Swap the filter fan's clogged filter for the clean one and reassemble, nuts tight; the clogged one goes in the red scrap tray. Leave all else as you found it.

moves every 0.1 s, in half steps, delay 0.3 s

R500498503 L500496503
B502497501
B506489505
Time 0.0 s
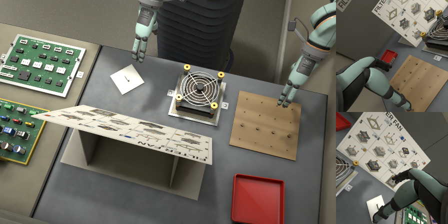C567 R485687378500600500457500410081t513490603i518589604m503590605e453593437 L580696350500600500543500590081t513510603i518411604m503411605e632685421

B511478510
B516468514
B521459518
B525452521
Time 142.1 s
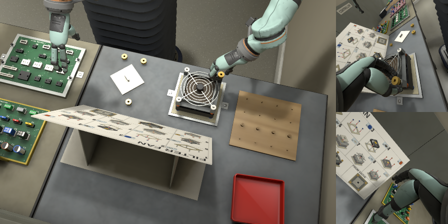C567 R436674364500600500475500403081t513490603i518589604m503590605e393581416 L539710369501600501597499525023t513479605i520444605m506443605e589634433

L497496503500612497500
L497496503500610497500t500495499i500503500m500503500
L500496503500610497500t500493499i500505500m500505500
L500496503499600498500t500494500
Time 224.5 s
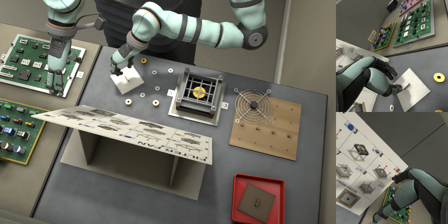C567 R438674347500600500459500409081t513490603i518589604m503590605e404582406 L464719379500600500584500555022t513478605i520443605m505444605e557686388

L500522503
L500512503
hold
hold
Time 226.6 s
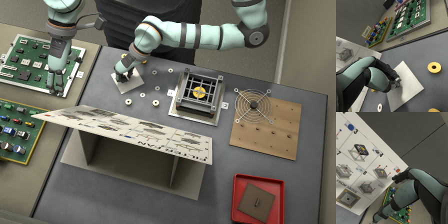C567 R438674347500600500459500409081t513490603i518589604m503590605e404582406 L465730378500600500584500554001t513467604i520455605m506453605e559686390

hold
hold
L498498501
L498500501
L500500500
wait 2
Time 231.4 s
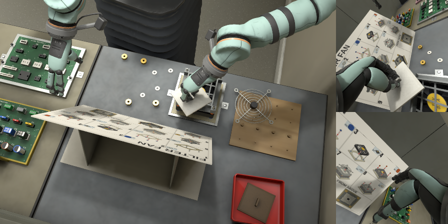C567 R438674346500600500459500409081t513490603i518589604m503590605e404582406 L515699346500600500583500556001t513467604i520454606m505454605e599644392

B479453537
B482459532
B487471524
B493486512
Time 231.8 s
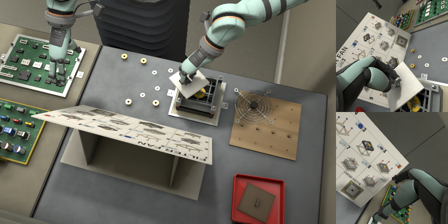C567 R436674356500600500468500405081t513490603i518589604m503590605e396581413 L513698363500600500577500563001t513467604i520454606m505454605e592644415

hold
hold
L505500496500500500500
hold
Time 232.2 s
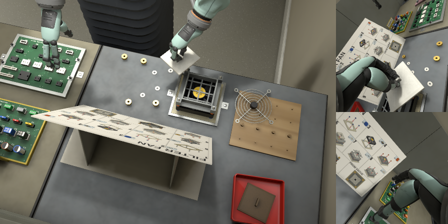C567 R431673366501600499475500403081t513490603i518589604m503590605e391582417 L507698378501600499572500569001t513467604i520454606m505454605e585644434

L489490512
hold
hold
hold
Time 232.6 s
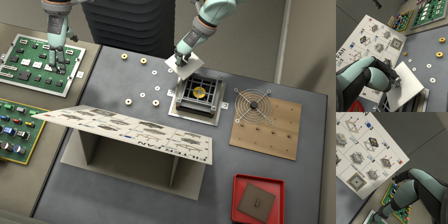C567 R435674363500600500475500403081t513490603i518589604m503590605e391582417 L510699375500600500572500569001t513467604i520454606m505454605e585644434

hold
L520498478500478500500
L538496455500454500500
L549498438500436500500
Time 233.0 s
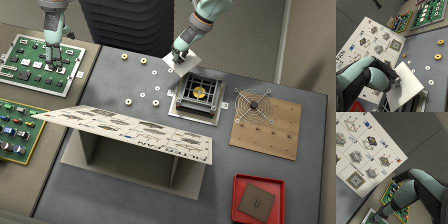C567 R433674364500600500475500403081t513490603i518589604m503590605e391582417 L509698376501600500573500569001t513467604i520454606m505454605e585644434

L556508430498428501500
L543530448497448500500
L521544475499474498500
L506530492499490498500
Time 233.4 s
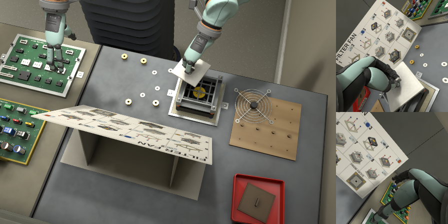C567 R434674364500600500475500403081t513490603i518589604m503590605e391582417 L517699367500600501549499587001t513467604i520454606m505454605e584646434

hold
L498498504
hold
hold
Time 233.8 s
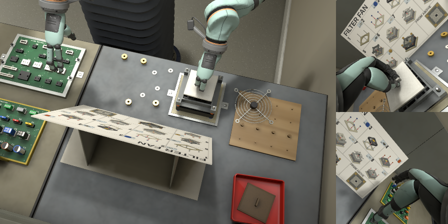C567 R434674364500600500475500403081t513490603i518589604m503590605e391582417 L523706359500600501525499597001t513467604i520454606m505454605e581654434

hold
L498496501
hold
L498494501m500504498
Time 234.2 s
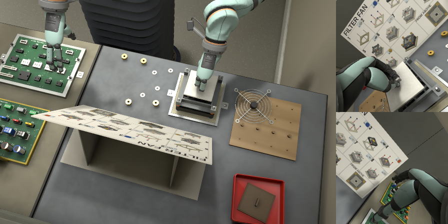C567 R434674364500600500475500403081t513490603i518589604m503590605e391582417 L523707359500600500525500597001t513467604i520454606m505454605e581655434

hold
hold
hold
L498508504509494505500
L498518504517488511500
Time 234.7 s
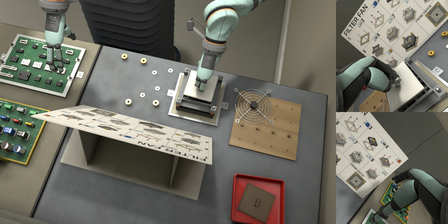C567 R434674364500600500475500403081t513490603i518589604m503590605e391582417 L523706359500600500525500597001t513467604i520454606m506453605e581654434

L498516504512490508500
L498508501
L500502500
L502500499
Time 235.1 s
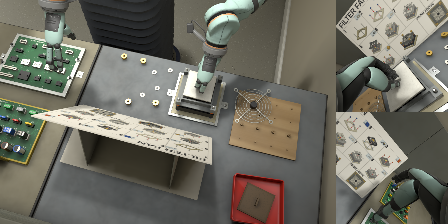C567 R434674364500600500475500403081t513490603i518589604m503590605e391582417 L523709360495600508520493598001t513467604i520454606m506453605e580655433

L502500499499500498500
L498500501495500497500
L498502504492500494500
L497504505491500495500
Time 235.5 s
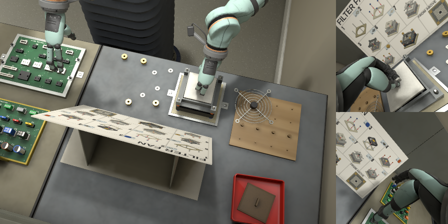C567 R434674364500600500475500403081t513490603i518589604m503590605e391582417 L523711359495600508520493598001t513467604i520454606m506453605e580656433

L497504505491500495500
L497502505492500496500
L497500505
L498498504499500498500
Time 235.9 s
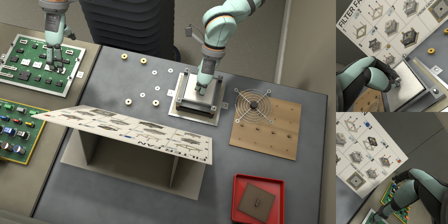C567 R434674364500600500475500403081t513490603i518589604m503590605e391582417 L523712359499600502519499598001t513467604i520454606m506453605e579659435

hold
hold
L497502503
L498508504
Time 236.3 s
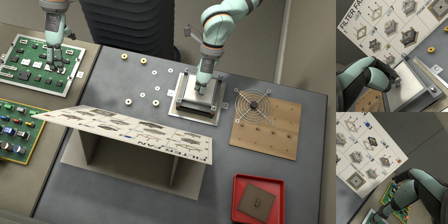C567 R434674364500600500475500403081t513490603i518589604m503590605e391582417 L523713360500600500519500598001t513467604i520454606m506453605e579660436

L500510503
L500510503
L497506503
hold
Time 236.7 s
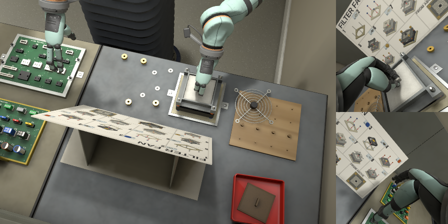C567 R434674364500600500475500403081t513490603i518589604m503590605e391582417 L523714360500600500519500598001t513467604i520454606m506453605e578660436

hold
Lt502492497i499505498m499503498
Lt501497499i500502499m500501499
Lt500501500i500499500m500499500
Lt500501500i500498500m500499500
Lt500502500i500498500m500498500
Lt500502500i500497500m500497500
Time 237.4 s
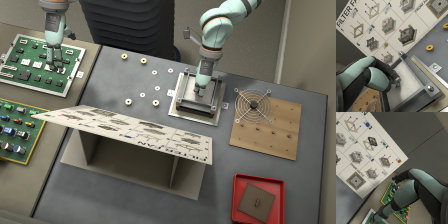C567 R434674364500600500475500403081t513490603i518589604m503590605e391582417 L522716360500600500519500598002t513468604i520454605m506453604e578662436

L500496503t500506500i500493500m500494500
Lt500510500i500491500m500492501
Lt500508500m500494501
Lt500504500
hold
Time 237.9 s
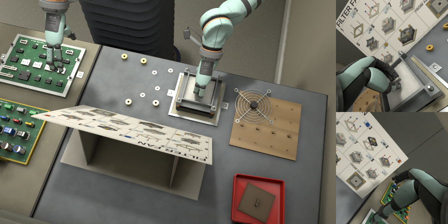C567 R434674364500600500475500403081t513490603i518589604m503590605e391582417 L523716360500600500519500598012t513472604i520449605m506448604e578662436

hold
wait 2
L498478501
L498460501
L498456504
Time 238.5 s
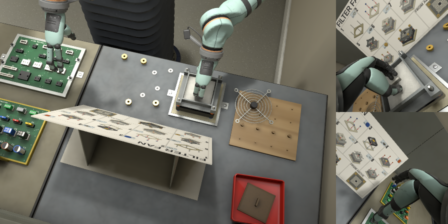C567 R434674364500600500475500403081t513490603i518589604m503590605e391582417 L523716360500600500519500598022t513478604i520443605m506444605e578662436

L498462504
L498476501
L498490501
hold
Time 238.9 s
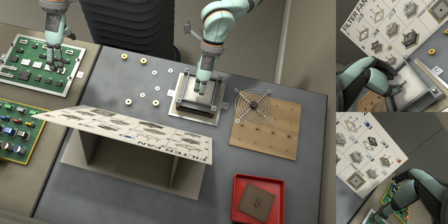C567 R434674364500600500475500403081t513490603i518589604m503590605e391582417 L523709360500600500519500598022t513478604i520443605m506444605e580658435

hold
Lt500501500i500499500
Lt500508502i499491502m499507495
Lt500519502i497479502m499516481
Lt500527500i494473499m499518468
Lt500525497i494477496m499511467
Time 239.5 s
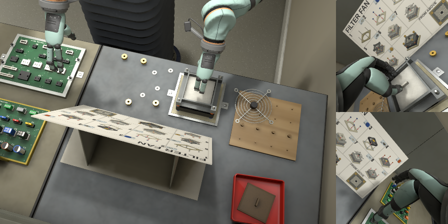C567 R434674364500600500475500403081t513490603i518589604m503590605e391582417 L523707360500600500519500598023t513478604i520443606m506444605e580656435

Li495486496m500505477
Li498494498m501502491
Li499498499m501501495
hold
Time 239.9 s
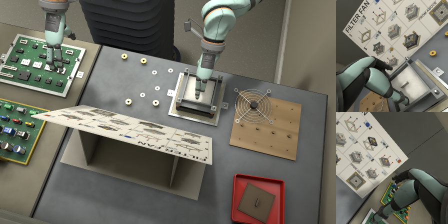C567 R434674364500600500475500403081t513490603i518589604m503590605e391582417 L523707360500600500519500598055t512506605i515414605m504462571e580656435

L513488500t500495501i499505501m500500497
L540478495500498500500t500489501i499510501
L573478491500494500500t500487501i499512500e526456522
L603486486500492500500t500487500e527450529
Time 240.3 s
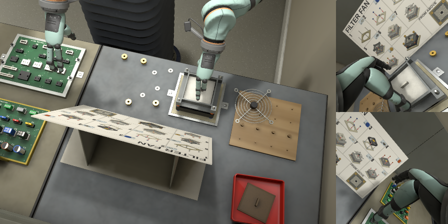C567 R434674364500600500475500403081t513490603i518589604m503590605e391582417 L523707360500600500519500598060t512510603i513413605m505464563e580656435

L618492482500490500500t500489500i500508499
L622494481499490498500t500488500i500511500
L611512483499490498500t500497500i500504500
L592546485499490498500t501494500i501507500m500500498
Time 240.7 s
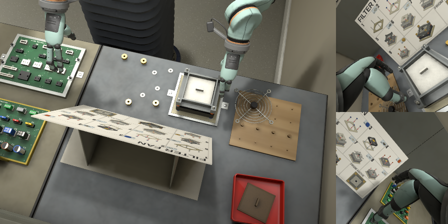C567 R434674364500600500475500403081t513490603i518589604m503590605e391582417 L541704357499600500515500599038t512496605i512426605m505464562e586647439

L563570491499490498500t500498500i500503500m501500500
L527574498500492497500t500497500i500504500
L501556502502494499500t500501500i499500500m500500501
L495524504t500496500i500505500
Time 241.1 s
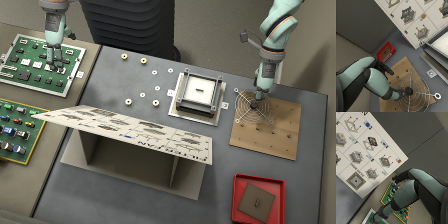C567 R434674364500600500475500403081t513490603i518589604m503590605e390582417 L566713352499600500507500600025t513487605i513436605m505464561e587644443

Lt500498500i500501500
Lt500497500i501503500
Lt500499500i500499500
L497508503
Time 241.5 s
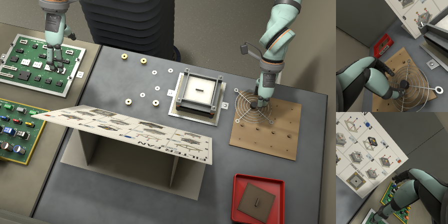C567 R434674364500600500475500403081t513490603i518589604m503590605e390582417 L566720352500600500504500600022t513486605i512438605m505464562e585650442

L498526501
L498534501497500500500
L497530503
L498518501
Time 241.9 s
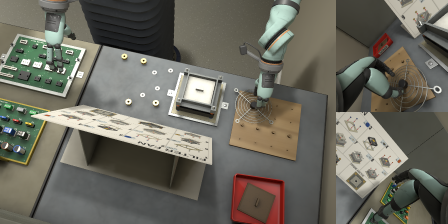C567 R434674364500600500475500403081t513490603i518589604m503590605e391582417 L566724353500600500504500600021t513484605i513438605m505464562e584652442

L498504501
hold
Lt500497500i500503500
Lt500495500i500505500
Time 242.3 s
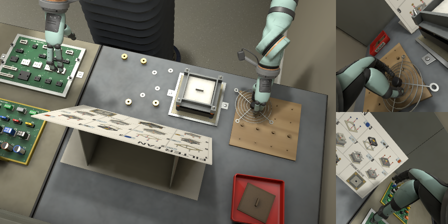C567 R434674364500600500475500403081t513490603i518589604m503590605e391582417 L566729352500600499504501600021t513484605i513438605m505464562e583656442

Lt500495500i500505500
Lt500495500i500505500
Lt500495500i500505500
Lt500495500i500505500
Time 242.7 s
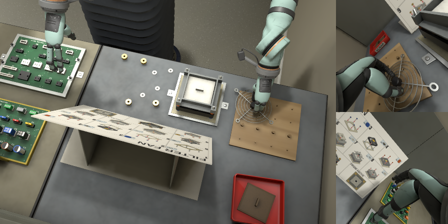C567 R434674364500600500475500403081t513490603i518589604m503590605e391582417 L566729352500600499504501600017t513481605i513441605m505464562e583656442

Lt499495500i500506500
Lt500498499i501504499
Lt500493497i501508497m500500498
Lt501488496i502513495m500500497
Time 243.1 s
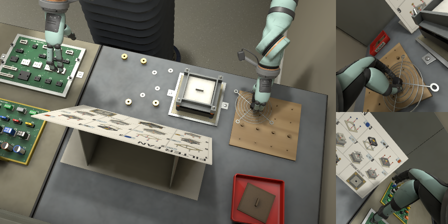C567 R434674364500600500475500403081t513490603i518589604m503590605e391582417 L566728352500600499504501600010t513477605i513445606m505464562e583656442

Lt501487496i502514495
Lt501487496i502513496m500500497
Lm500500497
hold
Lm500500497
L497492503
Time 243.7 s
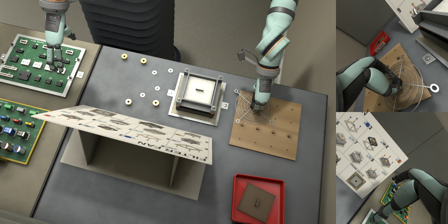C567 R434674364500600500475500403081t513490603i518589604m503590605e391582417 L566729352500600499504501600008t513476604i513447605m505463559e583656442

L497468503500502500500
L500440503m500500498
L495414504500506500500
L481402505500510500500
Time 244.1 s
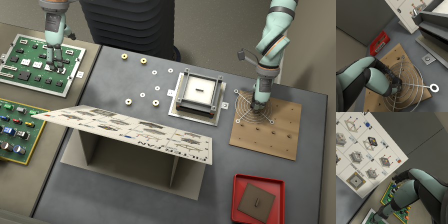C567 R434674364500600500475500403081t513490603i518589604m503590605e391582417 L566728352500600499504501600008t513475604i513446605m505463556e583656442

L448420510500514500500m500499499
L415448517500514500500e502486493
L396476519500512500500e492522491
L390496522501512502500e484542484
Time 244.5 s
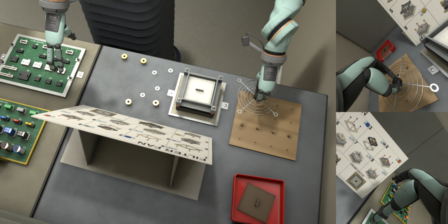C567 R434674364500600500475500403081t513490603i518589604m503590605e390582417 L563710353500600499510501600008t513475604i513446605m505463554e588643443

L389504520501512502500
L392504520500512500500
L409502519500510500500
L432502515500508503500
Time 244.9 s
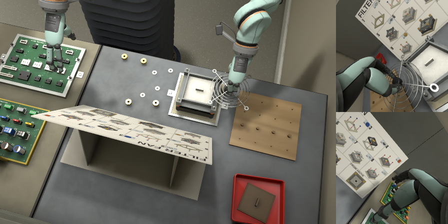C567 R434674364500600500475500403081t513490603i518589604m503590605e390582417 L541706357500600500519500598009t513475604i513446605m505462553e586646441

L461500509
hold
hold
hold
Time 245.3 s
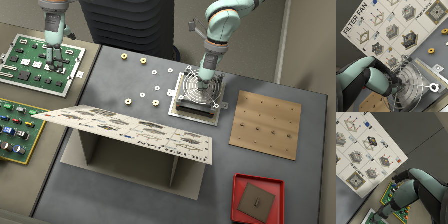C567 R434674364500600500475500403081t513490603i518589604m503590605e391582417 L523708360500600499526501597009t513475604i513446605m505462553e581655436

hold
hold
L497500503502498499500
L497502503
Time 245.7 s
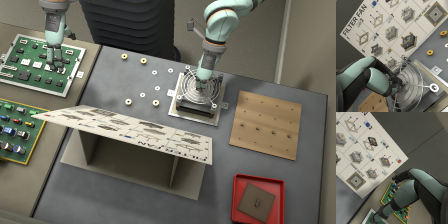C567 R434674364500600500475500403081t513490603i518589604m503590605e391582417 L523708360499600499526501597009t513475604i513446605m505462553e581656435

L498502501
L498500501
L497498503
L497498505
L500498506
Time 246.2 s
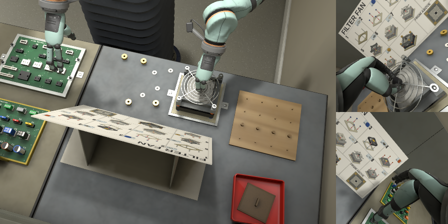C567 R434674364500600500475500403081t513490603i518589604m503590605e391582417 L523709360500600500525500597009t513475604i513446605m505462553e580657435

hold
L498498501
L498500501
L500500503
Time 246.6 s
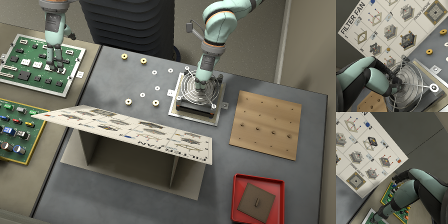C567 R434674364500600500475500403081t513490603i518589604m503590605e391582417 L522709360500600500525500597009t513475604i513446605m505462553e580657435

hold
L497498503
hold
hold
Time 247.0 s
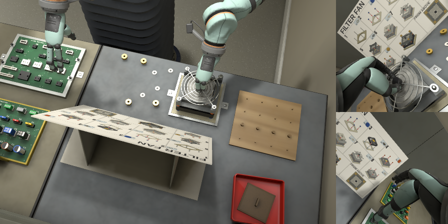C567 R434674364500600500475500403081t513490603i518589604m503590605e391582417 L523710360500600500525500597009t513475604i513446605m505462553e580657435

L500502503
L500506503
hold
hold
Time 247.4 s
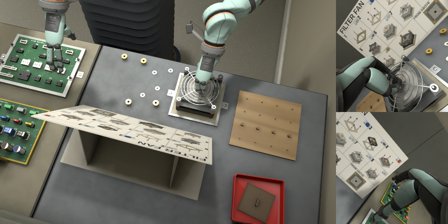C567 R434674364500600500475500403081t513490603i518589604m503590605e391582417 L522710360500600500525500597009t513475604i513446605m505462553e580658435

hold
L498498501t501494498i501507498
Lt500501500i500501500
Li500499500
Lt500501500i500498500
Lt500501500i500497500
Lt500502500i500497500
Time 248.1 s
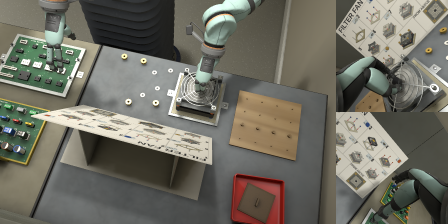C567 R434674364500600500475500403081t513490603i518589604m503590605e391582417 L522712360500600500525500597011t513477604i513446605m505462553e579659436

Lt500506500i500494500m500501503
Lm500500505
Lm500500505
Lm500500505
Li500499500m500500504
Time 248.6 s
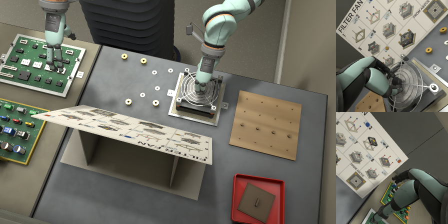C567 R434674364500600500475500403081t513490603i518589604m503590605e391582417 L523712360500600500525500597015t513479604i513441605m505463554e579659436

Lm500501503
Lm500500502
hold
hold
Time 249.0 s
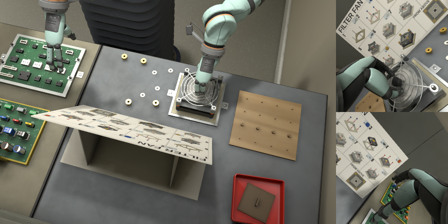C567 R434674364500600500475500403081t513490603i518589604m503590605e391582417 L522712360500600500525500597021t513483604i513438605m505463560e579659436

L498478504
L498464504
L498472501
hold
hold
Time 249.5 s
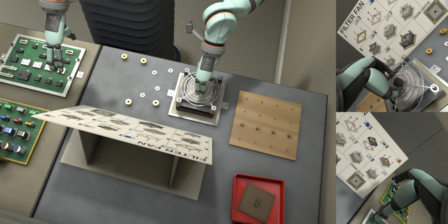C567 R434674364500600500475500403081t513490603i518589604m503590605e391582417 L523709360500600500525500597021t513484604i513437605m505463562e580658435

hold
Lt500501500i500499500
Lt500507501i500492501
L498496504t500516502i500483501
Lt500523500i500478499
Lt500520498i500482497
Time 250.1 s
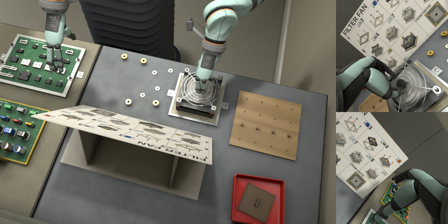C567 R434674364500600500475500403081t513490603i518589604m503590605e391582417 L523707360500600500525500597022t513484604i513437605m505463562e581656435

hold
hold
hold
hold
